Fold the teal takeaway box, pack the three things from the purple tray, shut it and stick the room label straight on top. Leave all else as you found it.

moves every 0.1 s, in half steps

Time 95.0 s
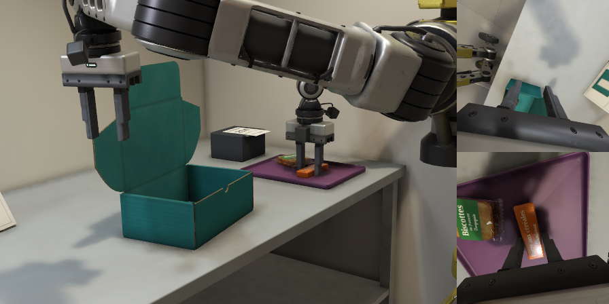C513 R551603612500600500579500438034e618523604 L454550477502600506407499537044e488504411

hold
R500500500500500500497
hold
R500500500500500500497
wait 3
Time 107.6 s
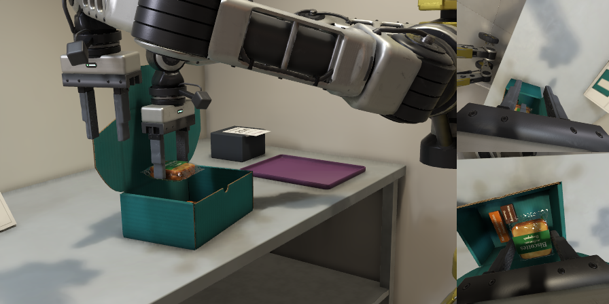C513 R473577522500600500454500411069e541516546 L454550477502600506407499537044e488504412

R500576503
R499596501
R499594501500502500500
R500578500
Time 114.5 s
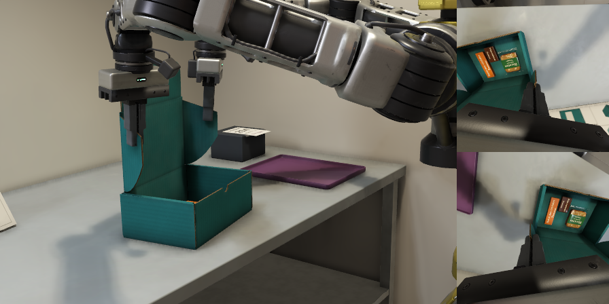C513 R490559563492600501495500400002e563505581 L460559506494600506421499439002e486499435

R492500468499570499500 L521500527501430499500
R489500471499564501500 L518500528500434500500
R498504479502540507500 L516504515503460506500e506484511
R509508487508514515500 L516510501509486514500
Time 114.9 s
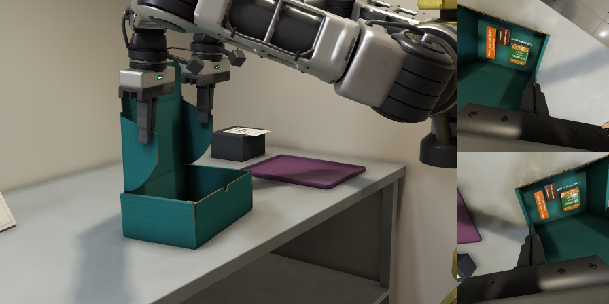C513 R488559557493600505448500415002e561503578 L464559511492600503459499409002e487497439

R523518486514502526500e538480529 L525518488514498526500
R532526483520500537500 L533528482520500537500
R536534481525500544500 L536536481522502544500
R535540483525500547500 L533542482523500546500
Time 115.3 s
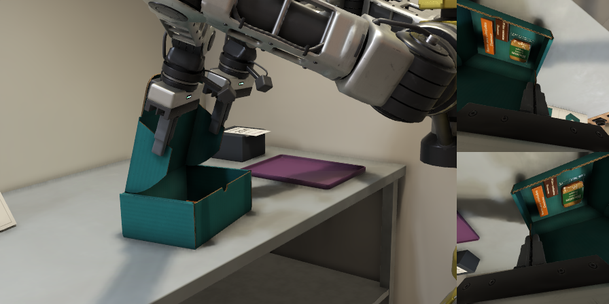C513 R495565553465592520446497416002e570499585 L470565508464592517461502408002e488494429

R529544483525500547500 L529548483523500546500
R523542486523500543523 L525546488522500542500e482544502
R512526490514500526500 L514528494515500525500e483544501
L504512498
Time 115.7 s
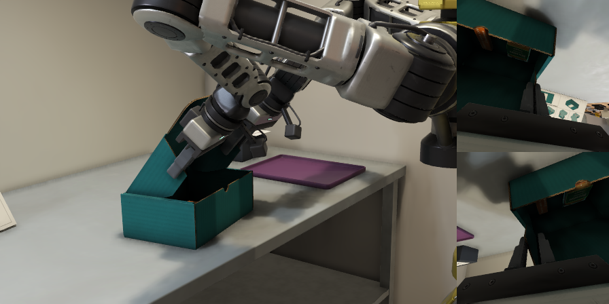C513 R500573550440573532448494415025e570502586 L476573505439573531459505409002e486500428

hold
R504494498500498497500
R528466485498490485500
R554438471499480472500e540440501
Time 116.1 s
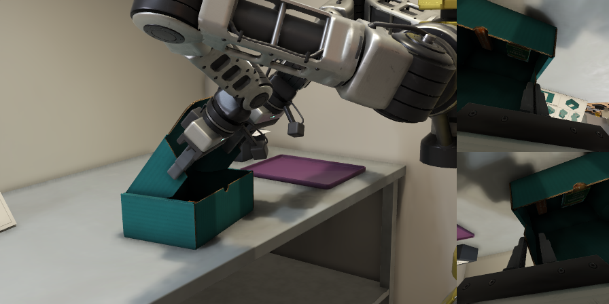C513 R502570549442576530450496414025e572499586 L476573505439573531459505409002e486500428

R555426469509462470500e550434499
R544426475519446474500
R537426480520440475500
R535426480522440476475
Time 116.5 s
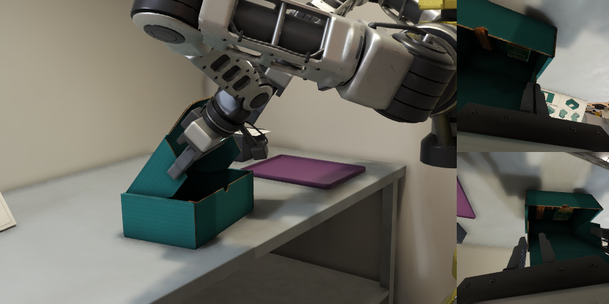C513 R513554543450584520484514402025e583487587 L476573505439573531459505409002e486500428

R522430479523440475500
R502438480523440475500
R472450483522440476500
R447458484522440476500e456492468
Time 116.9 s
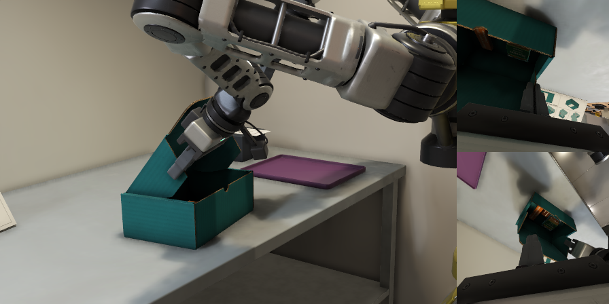C513 R513540539458590513532528409000e584483584 L476573505439573531459505409002e486500428

R434464483523440475500e442494457
R430464482522440476500e433500452
R428470483522440476500e431506448
R431484483520442478500e431512442
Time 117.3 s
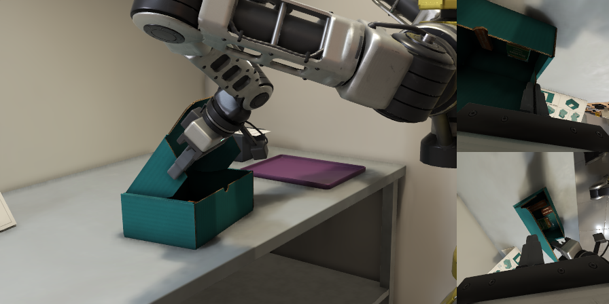C513 R499532535471595512572530438000e570483574 L476573505439573531459505409002e486500428

R437526474506460476500e427530444
R448564465495482473500
R478562471495494485500
R509536481498498496500 L499502501501500499523
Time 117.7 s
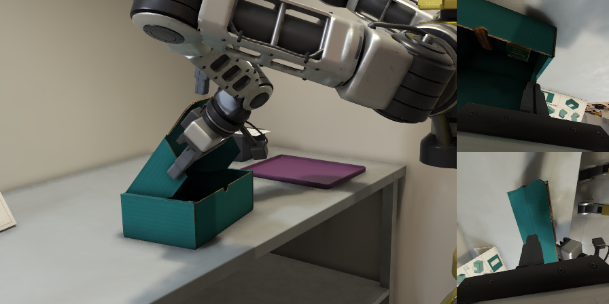C513 R488542528485599508587517454000e557491564 L475573505439573531459505409002e486500428

R514512494
R506504500 L500500500
hold
L504496496500500497495
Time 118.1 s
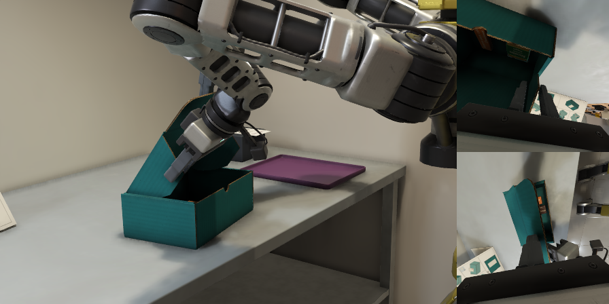C513 R490543528485599508587517454000e557491565 L476573505440573531459506409025e486500428

R500500500 L522482476498508482500
L538470453496516466500
L527482441505526459500
L507502442517534458480
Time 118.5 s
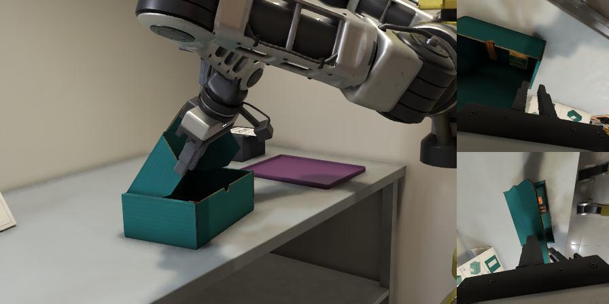C513 R490543528485599508587517454000e557491565 L481569498456583535453512412020e490501409

L498516463523532454500
L497522492525524449500e520560442
L495526514524516444500
L494528527524512441500
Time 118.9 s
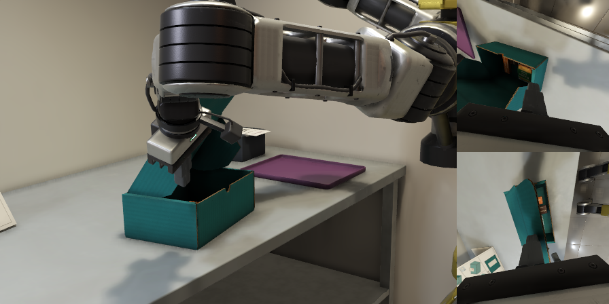C513 R490543528485599508587517454000e557491565 L481573492496584555447545428000e495513393

L496528534524512441500
L496526534523512442500
L497514524517508461500
hold
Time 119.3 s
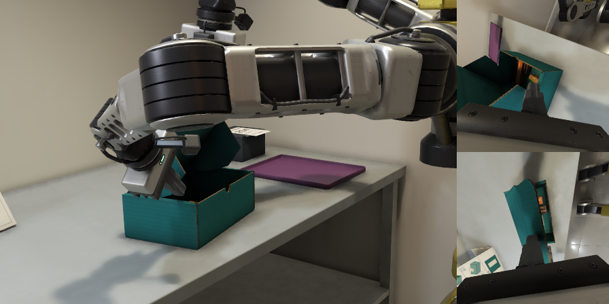C513 R490543528485599508587517454000e557491565 L479579499535565567469576442000e490522400

hold
L501498501500500500500
hold
L500500500
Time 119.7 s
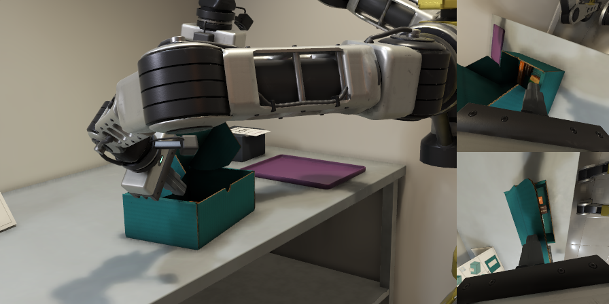C513 R490543528485599508587517454000e557491565 L479579500536565567470576443000e490522401

hold
L504506501
L512520505500498500500
R497502489 L512534505
R493504469 L506542503
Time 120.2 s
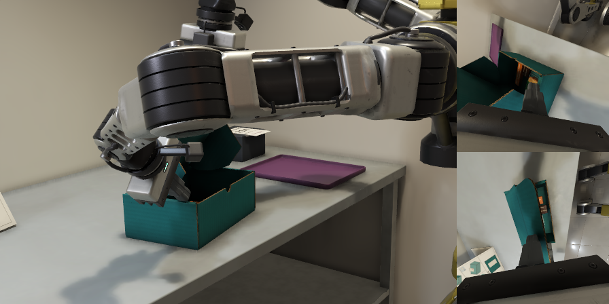C513 R490543528485599508587517454000e557491564 L481581500535565568470576443000e489524401

R479506449500498500525 L500538500
R459508435 L500538497
R454510447497500497540e466514434
R472514474495500493525 Le495502509
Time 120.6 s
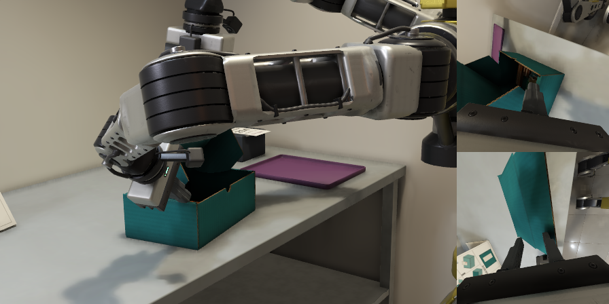C513 R484544515486599508588516455042e550493553 L481583501535563570471578445000e489525401

R486522498494500489538
R489534506491500486500
R494544503492498485512
R494554503494500486500
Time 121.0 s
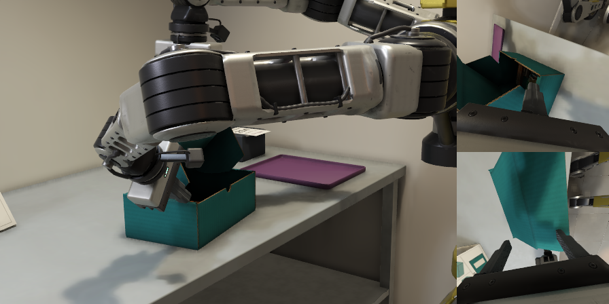C513 R482549515493600503588507454089e547499550 L481583501536562570470578445000e489524401

R496556502494500489500
R492554506
R488550508
R483546509
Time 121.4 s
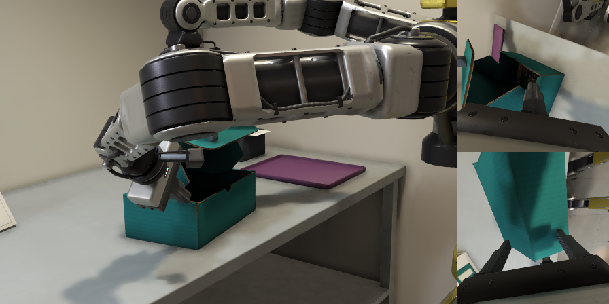C513 R482560514501600499589499455091e544505550 L481583501536562570470578445000e489524401

R481544512
R477540514
R481534512505502507475
R492524506511502515500e509484514
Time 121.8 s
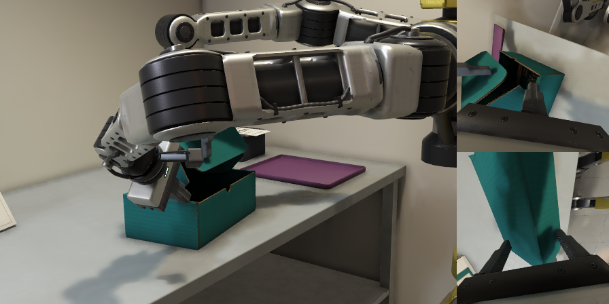C513 R479567516499600500589501454089e543510549 L481583501536562570470578445000e489524401

R497514503511500521468e512474522
R497506503508498518500
R499506501505498510497 L500524500
L500504500
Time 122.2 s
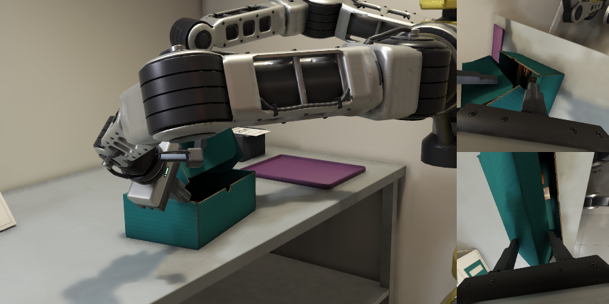C513 R479568517486599507588515455057e545505553 L481583501536563569471578445000e489524401

L504488493
R500506500 L511478483
L511476483
L504488490
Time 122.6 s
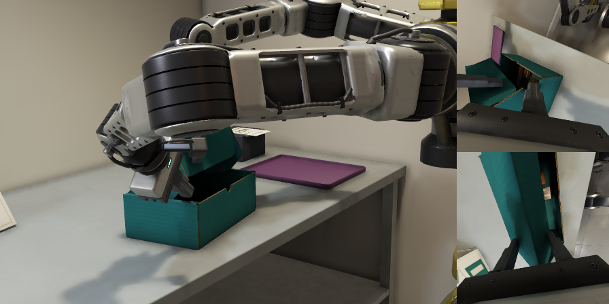C513 R478568517486599507588516455057e545505553 L483579498535565568470576443000e491523398

hold
hold
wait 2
L499502501
L499504501
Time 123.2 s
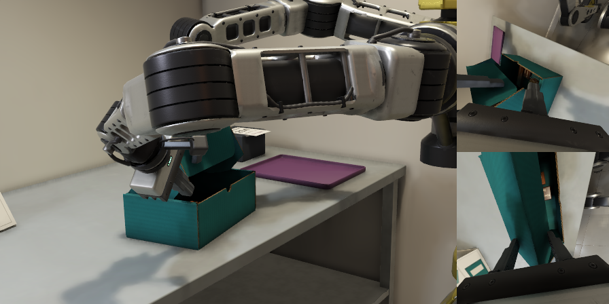C513 R478568517486599507588516455057e545505553 L483578498535565568470576443000e491522397

hold
hold
hold
R503506497500500500500 L486494474
R506508497503500503496 L474486452500504503500
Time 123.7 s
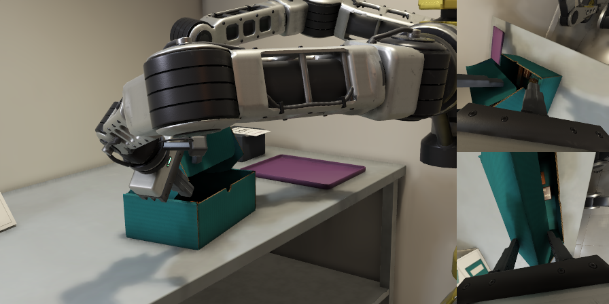C513 R478568517486599507588516455057e545505553 L481578496535565567470576442000e492523396

R507512495505500507500 L471480455498522514500e504484496
R508514497505500510504 L475480471491544527500e487476523
R510518498506500514500 L474480481487554535500e480476536
R511520497506502514500 L474480481487556535500e480478539
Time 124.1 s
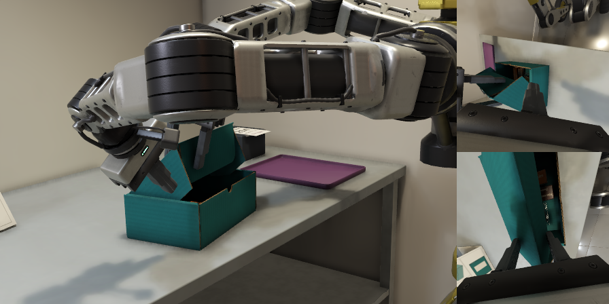C513 R480570515477597511586525456052e547503554 L475574488540574554443566451000e491519398

R511524497508500515500 L472478480489556533500e482476540
R510522498508500512500 L477484484491544527500e487478532
L487494493495522514500
R503508500
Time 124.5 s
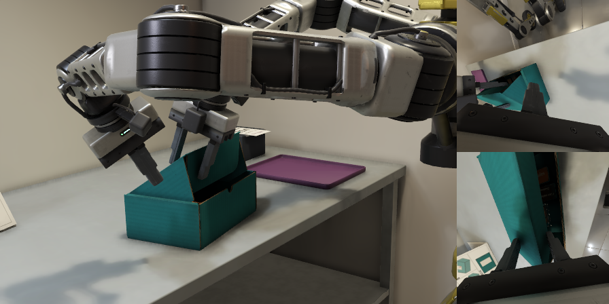C513 R481573515468593516583536457052e547501554 L471570485539585536419550469000e488515405

hold
R500500500500500500500 L500500500500500500500
hold
hold
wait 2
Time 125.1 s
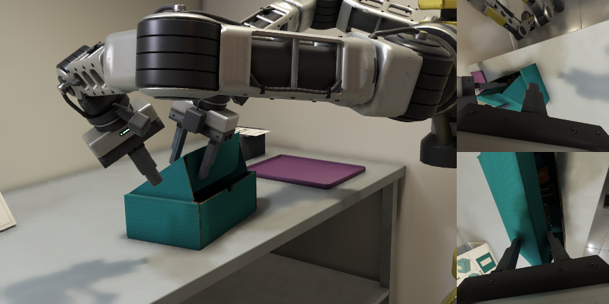C513 R481573515468593516583536457052e547501554 L471570485539585536419550469000e488515405

R506516500503500508510 L490492493496520513500
R513530498505500513506 L478484488491538524500
R513524498499500499500 L477480493490546529500
R511514497491500481500 L479482500491546527500
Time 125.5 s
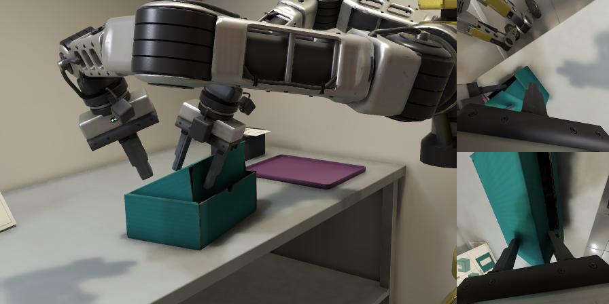C513 R483577514467593517582537457059e548501555 L467567483531593521406534491000e487512409

R511510497487500472503 L479484508491546527500
R511510497487500472508 L479484516491546530500e493472540
R508508497489500476500 L481484521491546530500e496470540
R510508495488500478509 L481482521490546529500
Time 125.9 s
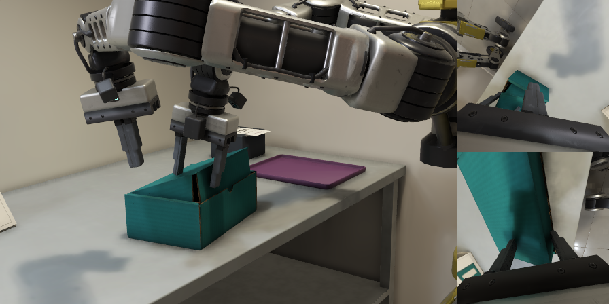C513 R486578513484598508587518455077e546506555 L463563487515599507404513524000e486506417

R514514494486500474500 L481482521490544529500
R514518494485500472500 L481482521491542527500
R511522494488500475500 L488490513495526517500
R507522495491500481500e491524486
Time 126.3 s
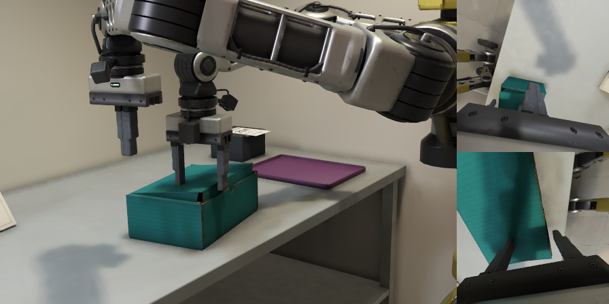C513 R488581512502600499589498454077e544513554 L459560490500600500411500546000e485503423

R506522497494500486500
R504518498495500490500
R503512500
R503502503500500500460
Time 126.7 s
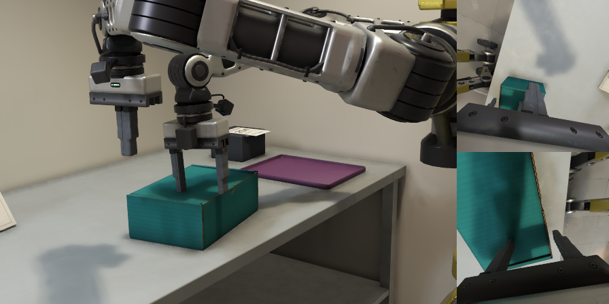C513 R488583512506600496588493454077e543515553 L459560490500600500411500546000e485503423

R502468524511502518460
R504436552521504536460
R512444587525506544500e555414570
R519476615526506543500
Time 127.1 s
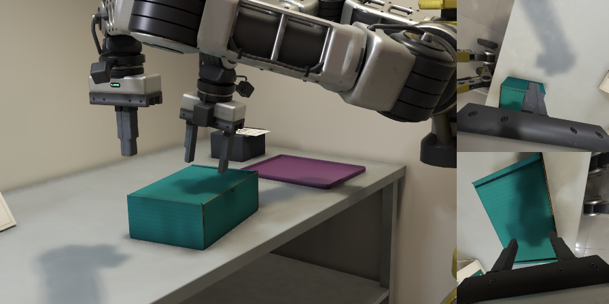C513 R490574526480597512585523452047e551502563 L459560490500600500411500546000e485503423

R523492629526506543466
R524492628526504543500
R527490625524504541500e575472563
R528490626524504541500
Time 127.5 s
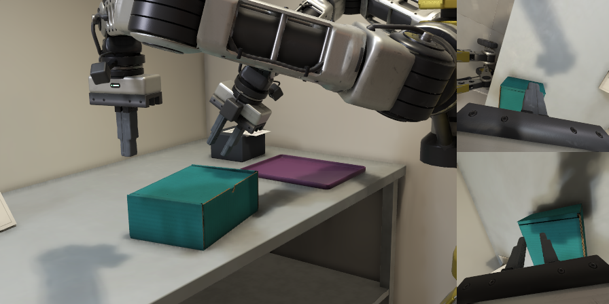C513 R495572554451582530570557457028e567494579 L459560490500600500411500546000e485503423

R527490628524504541500
R527488625524506541500e586558581
R527486625526506543500e599588585
R527486628527506544500e608594572 L503500506
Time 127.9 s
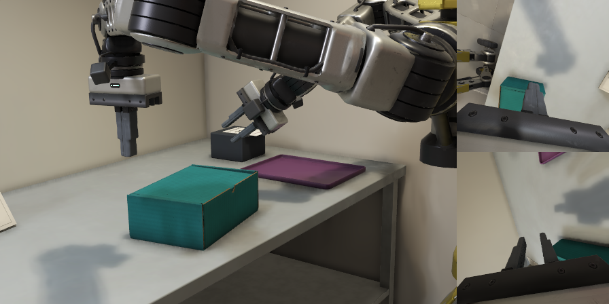C513 R502569582431556545546583468028e587504596 L459560490500600500411500546000e485503423

R530484628527506544500e614592553 L516498533
R534484626526506543500e610578533 L527498565
R538490624523504534500e606562518 L533498582
R543492621518504525500 L533496582
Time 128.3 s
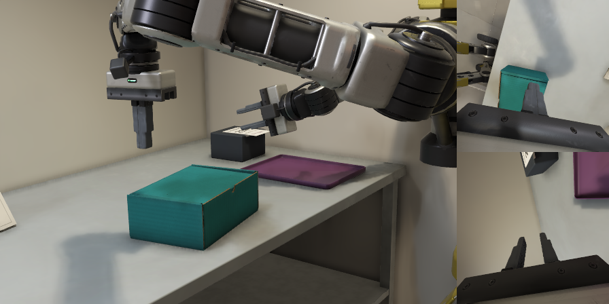C513 R509567609421526555520596482028e611521604 L465559504500600499411500546000e485502433

R552498618510504512500 L535496581
R556504614503504500500 L533498574e509496568
R557508612501504493500 L520498546e507496542
R559510611501504493500 Le503496514
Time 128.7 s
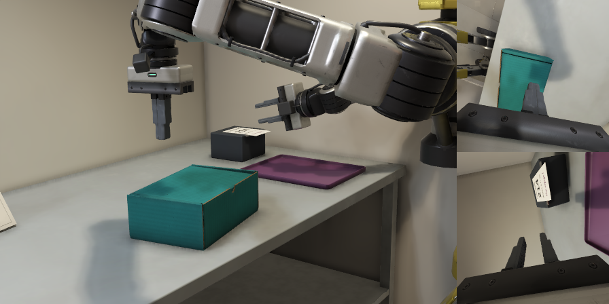C513 R522568634423525558519597484028e628524603 L471559517500600499411500546000e486501446

R560510609500504494500
R557510604500504494500 L499500499
R535506565
R511502521
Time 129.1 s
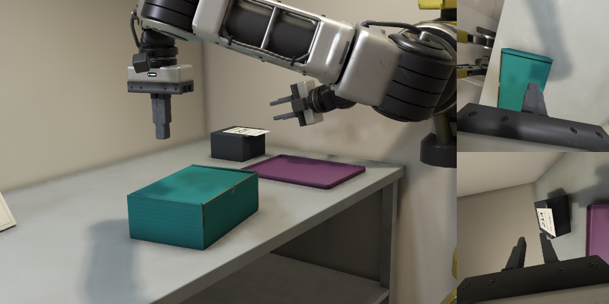C513 R532570652424527560522596484028e636525601 L471559517500600500411500546000e486500446

hold
hold
hold
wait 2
R499498499
